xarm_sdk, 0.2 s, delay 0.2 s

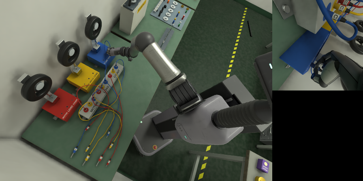R 176 -706 84, 6 -90 -43, 100 7 0, 1, tips 13 28 90, 15 46 93, 6 37 53, -9 36 47. Base. Camera 428 -128 891, -31 -24 -92, -86 48 17
arm.set_servo_cartesian([176.4, -705.9, 84.4, -179.5, 64.3, 94.4])
arm.set_gripper_position(11)
arm.move_thumb(12.7, 27.9, 89.8)
arm.move_index(15.5, 45.7, 92.7)
arm.move_middle(5.6, 37.4, 52.5)
arm.move_ring(-8.8, 35.9, 46.9)
base.move(0.0, 0.0, 0.0)

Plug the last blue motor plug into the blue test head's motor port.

arm.set_servo_cartesian([174.9, -699.1, 93.6, -178.9, 64.2, 94.8])
arm.set_gripper_position(81)
arm.move_thumb(13.0, 22.7, 89.3)
arm.move_index(15.2, 50.3, 92.4)
arm.move_middle(5.5, 37.5, 53.3)
arm.move_ring(-8.8, 35.9, 46.8)
